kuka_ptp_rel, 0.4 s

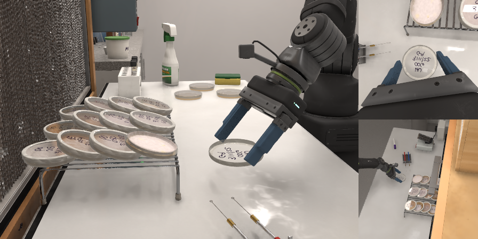R joints -62 35 95 -58 35 87, 395 479 67, 63 15 -76, 32 -94 8, 92. Camera 537 1130 304, -6 -96 -28, -100 7 -1

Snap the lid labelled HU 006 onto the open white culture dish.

PTP_REL {A1 -0.08, A2 -2.47, A3 -6.47, A4 19.47, A5 11.69, A6 -32.16}
GRIP(81.8)
